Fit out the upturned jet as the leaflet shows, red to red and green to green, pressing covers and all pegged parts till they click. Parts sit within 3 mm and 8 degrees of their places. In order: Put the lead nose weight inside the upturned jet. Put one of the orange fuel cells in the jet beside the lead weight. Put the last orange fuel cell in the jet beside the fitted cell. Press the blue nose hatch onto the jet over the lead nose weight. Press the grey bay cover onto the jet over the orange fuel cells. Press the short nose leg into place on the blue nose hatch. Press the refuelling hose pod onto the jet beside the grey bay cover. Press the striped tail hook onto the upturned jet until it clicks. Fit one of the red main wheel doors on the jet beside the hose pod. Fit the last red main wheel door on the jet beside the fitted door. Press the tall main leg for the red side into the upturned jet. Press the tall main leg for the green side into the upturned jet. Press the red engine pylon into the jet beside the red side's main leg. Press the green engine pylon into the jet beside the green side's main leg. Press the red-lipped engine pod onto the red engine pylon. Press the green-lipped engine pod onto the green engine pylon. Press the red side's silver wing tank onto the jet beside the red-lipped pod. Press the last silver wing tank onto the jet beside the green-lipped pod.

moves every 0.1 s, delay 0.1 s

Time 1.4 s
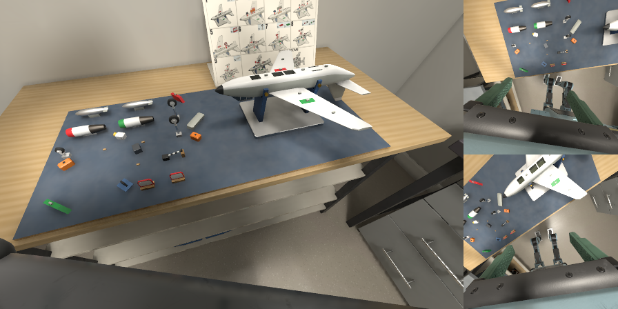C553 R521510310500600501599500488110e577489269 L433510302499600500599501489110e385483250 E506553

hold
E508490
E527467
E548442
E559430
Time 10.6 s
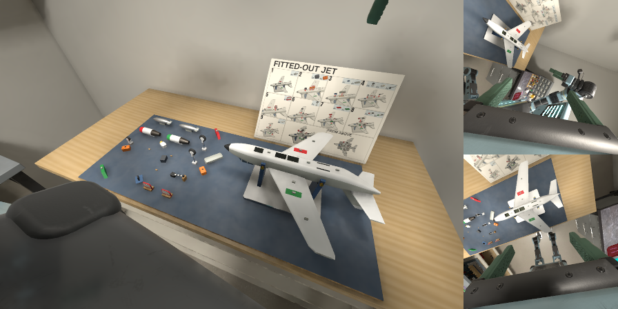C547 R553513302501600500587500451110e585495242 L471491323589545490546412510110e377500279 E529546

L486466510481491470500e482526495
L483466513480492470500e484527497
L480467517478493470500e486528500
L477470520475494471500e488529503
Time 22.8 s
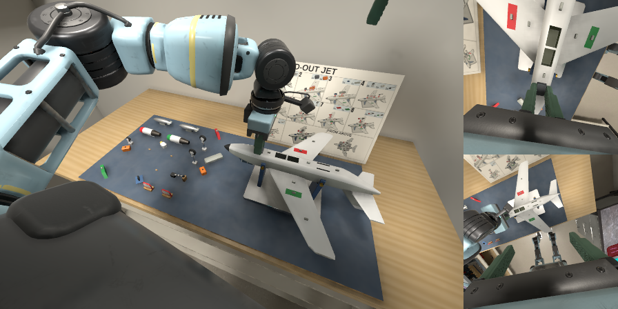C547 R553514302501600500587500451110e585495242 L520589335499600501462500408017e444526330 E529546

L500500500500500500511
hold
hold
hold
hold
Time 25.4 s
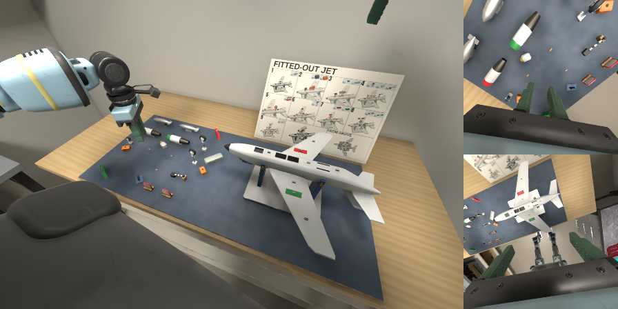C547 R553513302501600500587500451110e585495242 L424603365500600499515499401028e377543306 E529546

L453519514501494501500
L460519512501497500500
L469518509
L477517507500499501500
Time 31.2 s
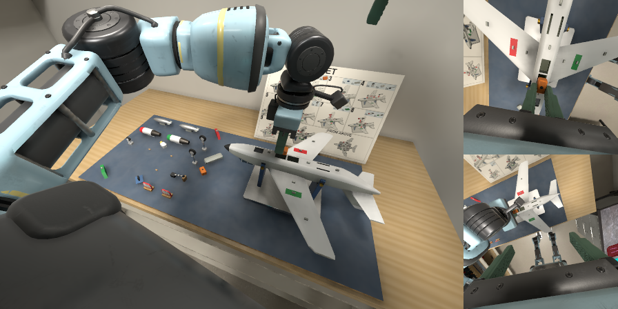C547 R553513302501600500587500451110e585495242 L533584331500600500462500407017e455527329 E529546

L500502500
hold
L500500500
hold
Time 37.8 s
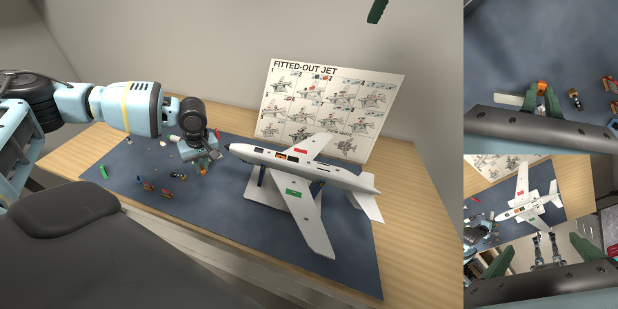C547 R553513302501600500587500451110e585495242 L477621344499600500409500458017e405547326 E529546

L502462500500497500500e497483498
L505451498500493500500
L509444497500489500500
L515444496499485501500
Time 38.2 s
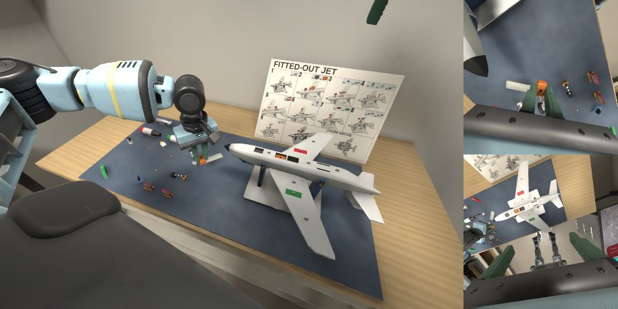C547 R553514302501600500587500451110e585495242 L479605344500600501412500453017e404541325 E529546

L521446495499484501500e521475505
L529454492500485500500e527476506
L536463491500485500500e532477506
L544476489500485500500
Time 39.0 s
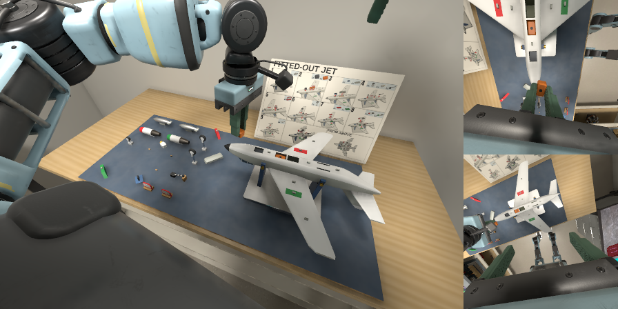C547 R553513302501600500587500451110e585495242 L509575336499600500443500418017e433524330 E529546

L551514487501486499500
L545515489501491500500
L537513491500495500500
L529511493500498499500
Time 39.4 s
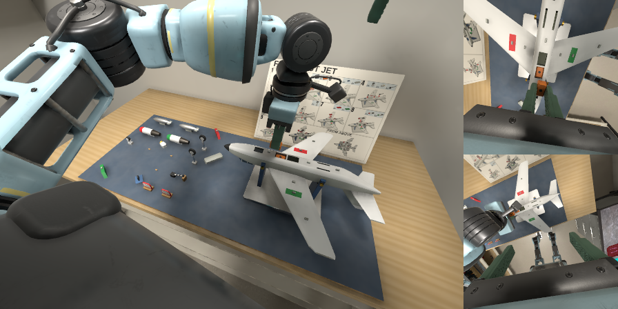C547 R553513302501600500587500451110e585495242 L532580330499600500461500408017e455524328 E529546

L522509494e521502495
L513507497
L504507499
L500506500
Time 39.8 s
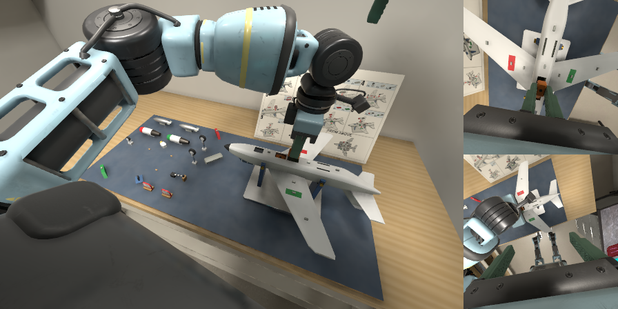C547 R553513302501600500587500451110e585495242 L542584327500600500462500407017e464526326 E529546

hold
hold
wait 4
L501501500
L501503500500499500500
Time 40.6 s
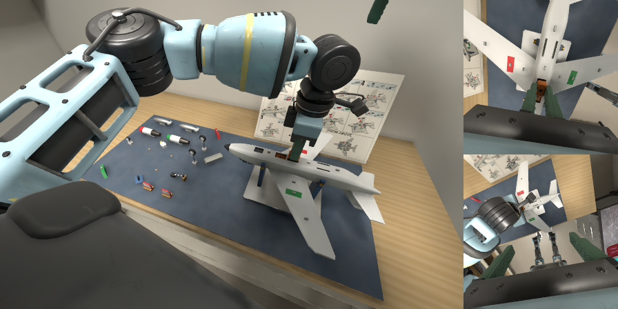C547 R553513302501600500587500451110e585495242 L542586327500600500462500407017e464527326 E529546

L500504500
L500504500
L500504500
L500504500
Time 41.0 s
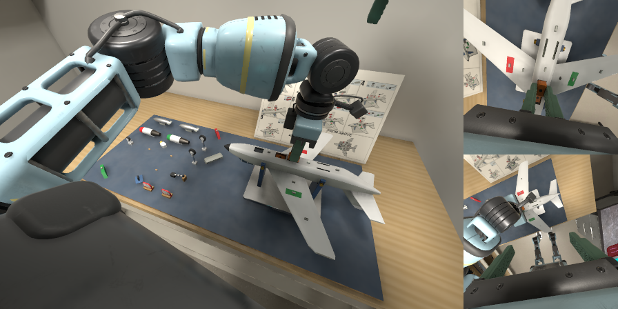C547 R553513302501600500587500451110e585495242 L542587327500600500463500407017e465528327 E529546

L500504500
L500503500
L500502500
hold
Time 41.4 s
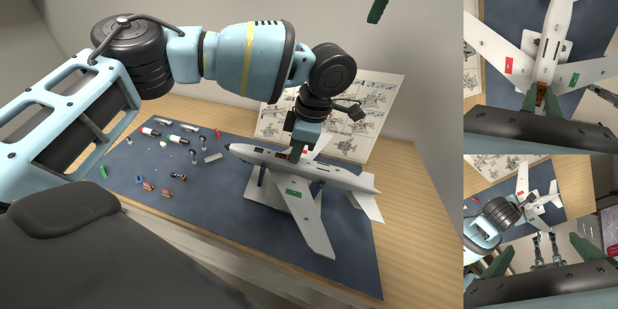C547 R553513302501600500587500451110e585495242 L542589327500600500463500407017e465529327 E529546

hold
hold
L500500500500500500511
hold
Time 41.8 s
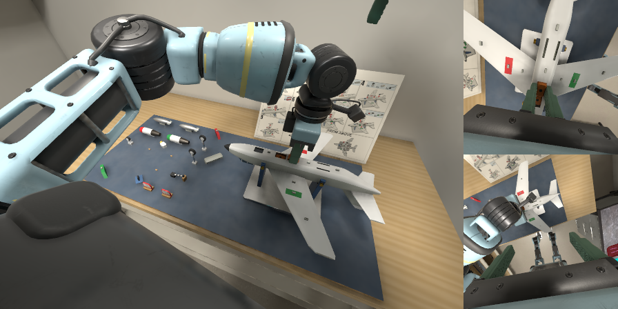C547 R553513302501600500587500451110e585495242 L542589327500600500463500407018e465529327 E529546

hold
hold
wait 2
R505503496 L499494500500500500488
R511506491 L496489500
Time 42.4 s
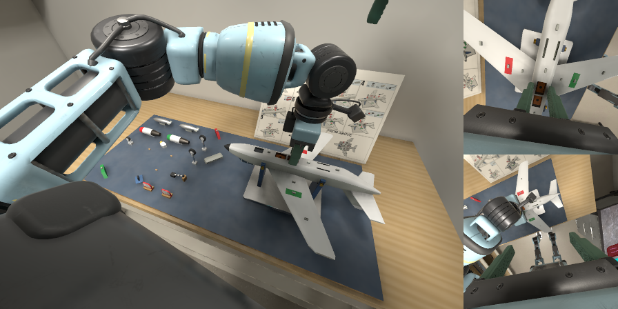C547 R553513302501600500587500451110e585495242 L542589327500600500463500407028e465529327 E529546

R520509483 L487489501
R526512477 L474491502500501500500
R530514474 L458495503500504500500e458493507
R532515473 L445500504500507500500
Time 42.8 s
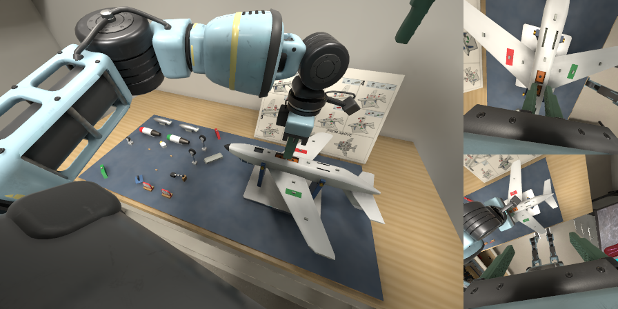C547 R561517295501600501587500451110e596497236 L536585327500600501462501407016e458527328 E529546

R532516473 L439503504499510500500
R532516473e530513470 L437506505499513500500e438507501
R533515472e527512468 L436508505500515501500e438508496
R533515471e526515468 L436509505500515501500e438511490
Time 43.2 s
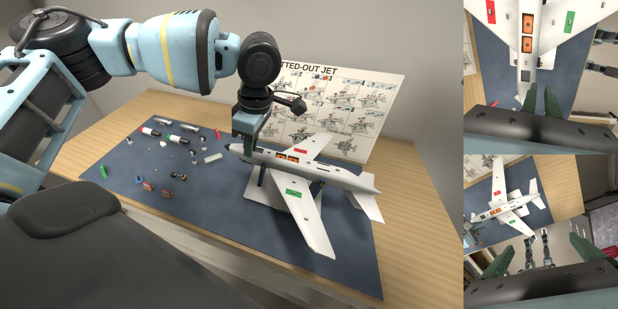C547 R575525283501600501587500451110e611503223 L510586330501600500449501414016e432527330 E529546

R533516472e523517468 L436511504499515501500e439513486
R532516473 L437512505499515501500e439514480
R531515473 L437513505500515500500
R530514474 L437515505500515500500
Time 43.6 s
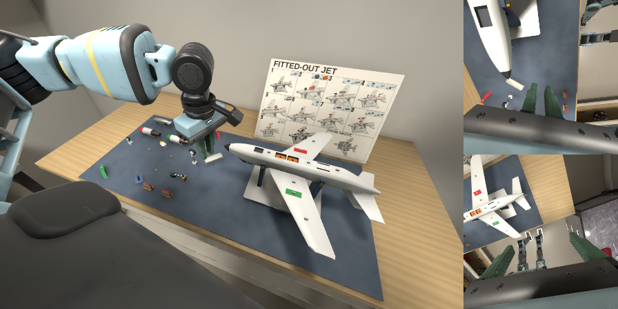C547 R589532270500600501587500451110e621511208 L482590332500600500431500428016e405533324 E529546

R526512478 L438517504500515501500
R520510483 L439518505500515501500
R514507489 L440521505500514501500
R509504493 L442523505500513501500
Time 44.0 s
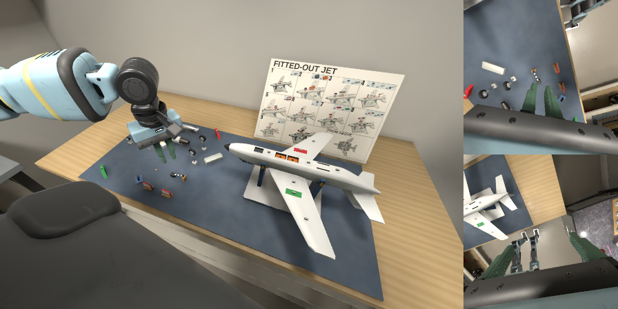C547 R601537260500600501587500451110e627518197 L454597335500600500416500446016e381542309 E529546

R504502496 L449524504500510500500
L458524503500506500500
L469523502501503501500
L479522502
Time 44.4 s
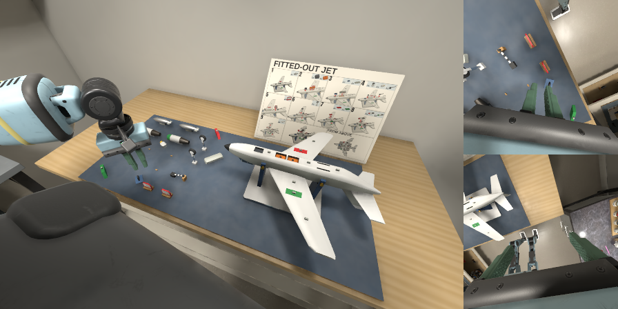C547 R603538258501600501587500451110e628519194 L432608337500600500409500459016e368549293 E529546

L488518501500500500500
L495512501
L499506500
hold
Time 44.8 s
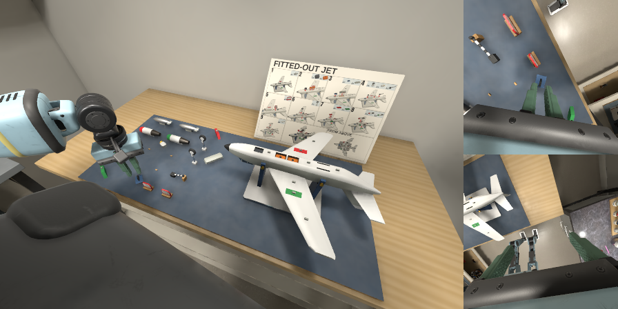C547 R603538258501600500587500451110e628519194 L425616337500600500408500460016e366549289 E529546

hold
hold
L500500500
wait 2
L501505500
L501510500
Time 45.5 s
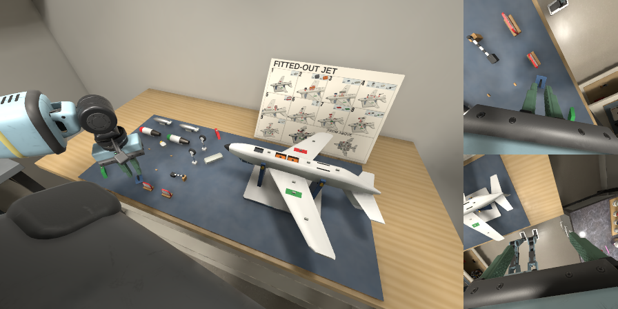C547 R603538258501600500587500451110e628519194 L425616337500600500408500460016e366550289 E529546

L501512500
L500511500
L500509500
L500507500
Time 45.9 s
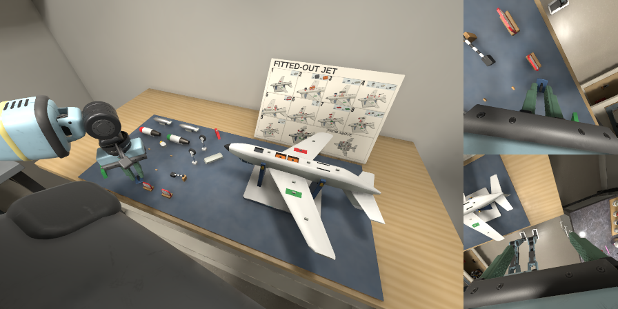C547 R603538258501600500587500451110e628519194 L426621337500600500408500460016e366550290 E529546

hold
hold
hold
L500500500501500500484
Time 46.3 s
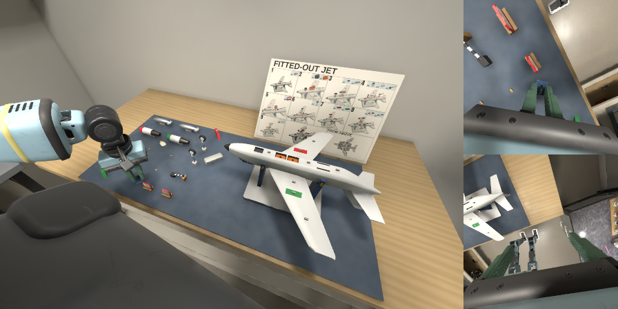C547 R603538258501600500587500451110e628519194 L426622337500600500408500460016e367550291 E529546

hold
hold
hold
hold
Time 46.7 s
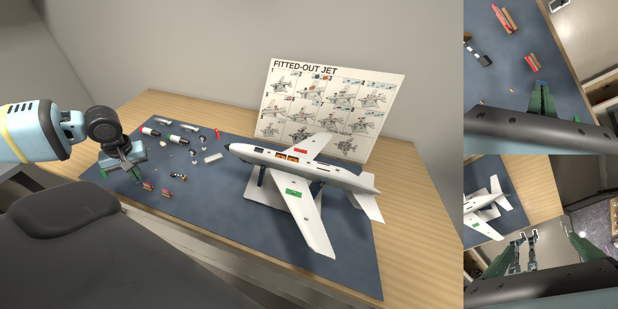C547 R603538258501600500587500451110e628519194 L426623337500600501408500460003e366550291 E529546

hold
L500493500
L502484500
L508474500
L517466500499499500500
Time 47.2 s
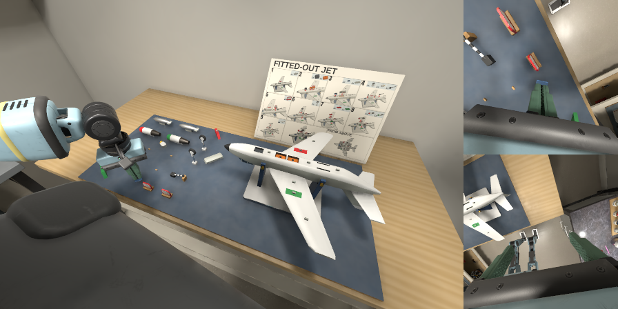C547 R603538258501600500587500451110e628519194 L426619337500600501409500460003e366549290 E529546

L531463500499494500500
L543463500499488500500
Re500500500 L551467500500485501500e529483539
L555471500500484500500
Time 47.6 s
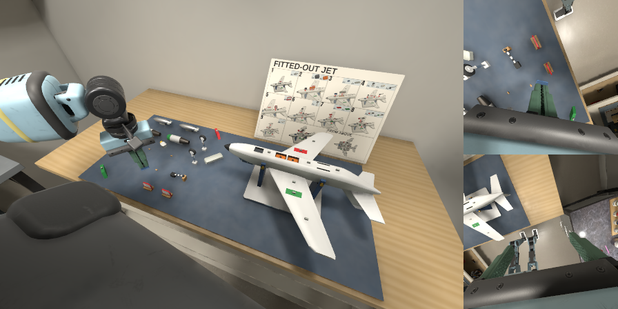C547 R603538258501600500587500451110e628519195 L439603337500600500413500451003e372547299 E529546

L556474501500483500500
R500500500 L558478499499483500500
L559481500500483500500
L559483500500483499500e550480528
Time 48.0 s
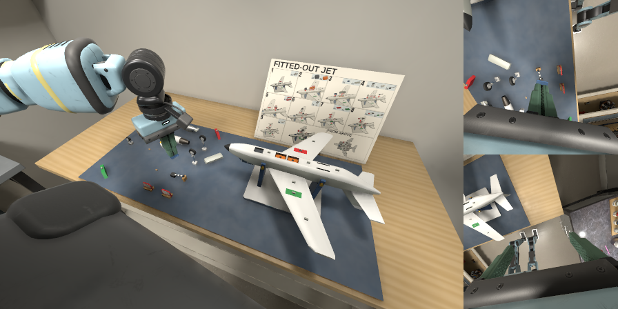C547 R603538258501600500587500451110e628520195 L464592336499600500428499431003e390538316 E529546

L560485500500483499500e554480524
L560487500501484500500e557482520
L559491499500485500500e555486515
L557493500500486499500
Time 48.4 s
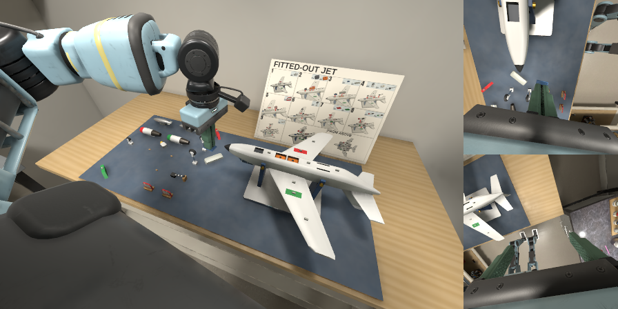C547 R603539258501600500587500451110e628520195 L491585336499600500448500415003e414530327 E529546

L551496500501490499500
L543500500501495499500
L534502500
L525503500
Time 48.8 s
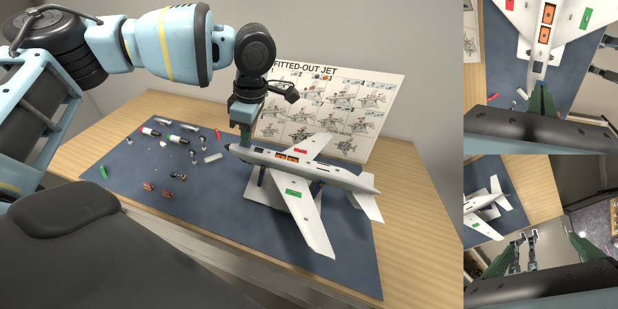C547 R603538258501600500587500451110e627520195 L513583336499600500462500408003e436527330 E529546

L514505500500500500500e514498499
Re499497498 L505507500e505500500
L500505500
hold
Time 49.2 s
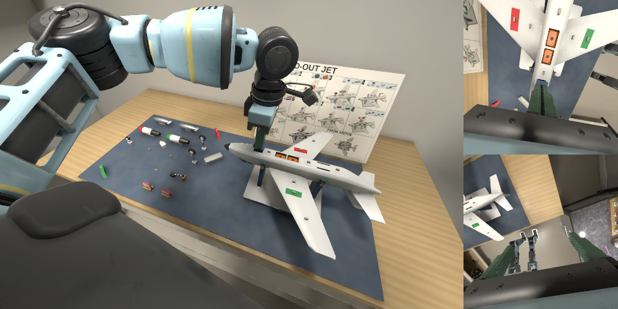C547 R603538258501600500587500451110e627519194 L520585335499600501462500407003e443527330 E529546

hold
hold
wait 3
L501501500
L501502500
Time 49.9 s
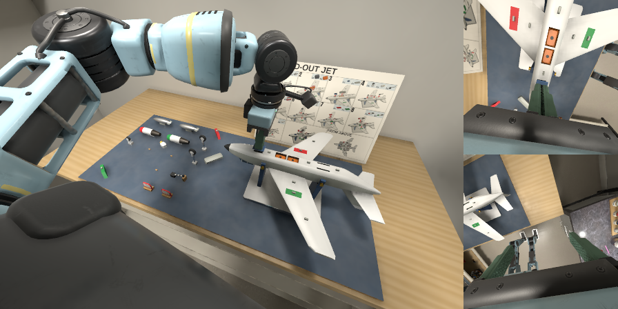C547 R603538258501600500587500451110e627519194 L520586335500600501462500408003e443527331 E529546

L500503500
L500503500
L500504500
L500504500
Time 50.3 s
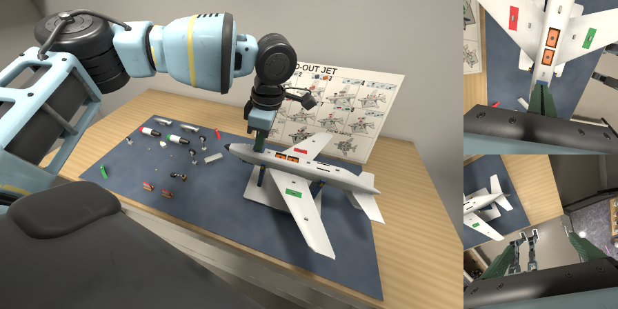C547 R603538258501600500587500451110e627519194 L521587335500600501462500408003e444528331 E529546

L500503500
L500504500
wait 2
L500506500
L500508500
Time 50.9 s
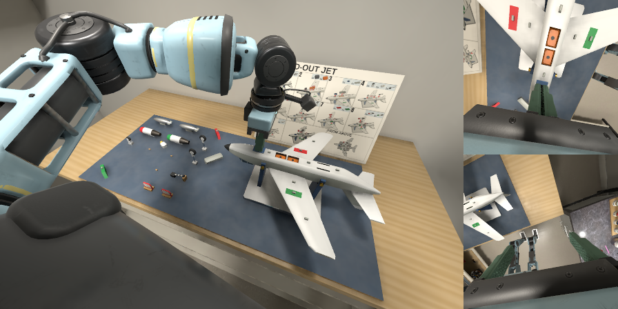C547 R603538258501600500587500451110e627519194 L521588336500600501462501408003e444529331 E529546

L500508500
L500509500
L500510500
L500509500
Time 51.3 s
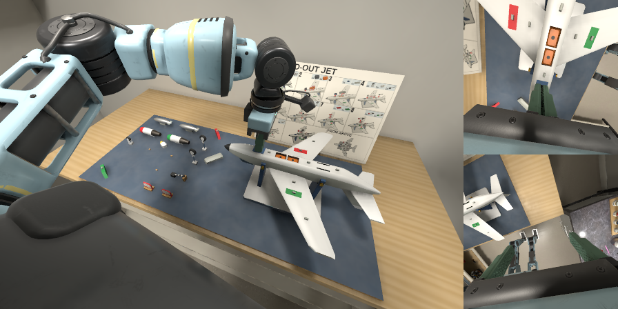C547 R603538258501600501587500451110e628519194 L521589336500600501462501408003e444529331 E529546

L500505500
L500501500
L500498500
L500496500
hold
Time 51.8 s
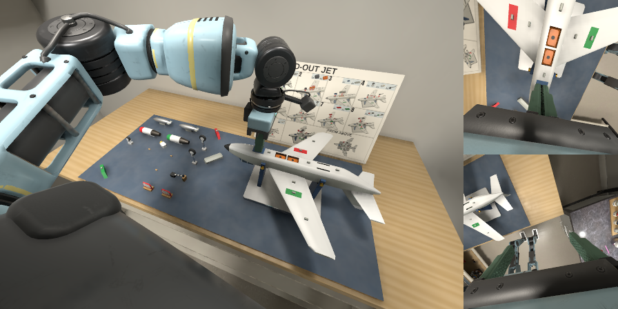C547 R603538258501600500587500451110e627519194 L520588335499600501462500408003e443529331 E529546

hold
L501496500500499500511
hold
hold
hold
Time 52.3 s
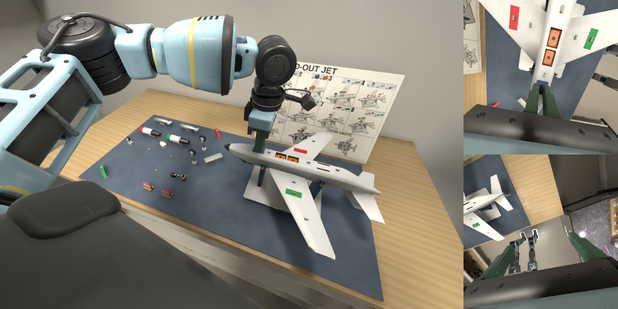C547 R603538258501600500587500451110e627519194 L521587336500600501463500407014e444529331 E529546

hold
hold
hold
hold
L497494501500500500521
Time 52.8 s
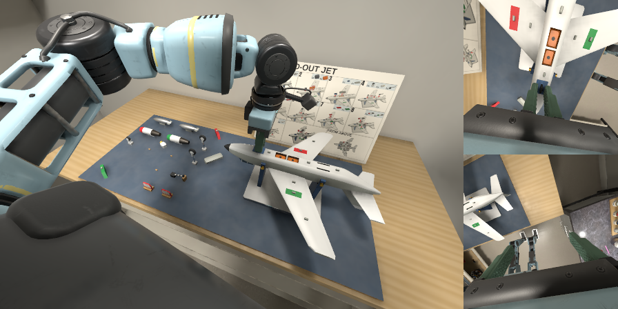C547 R603538258501600500587500451110e627519194 L521587335499600500463500407014e444529331 E529546

L493487504
L482482512500495500500e483491498
L471482520500489500500e473490497
L461490525500482500500e465496497
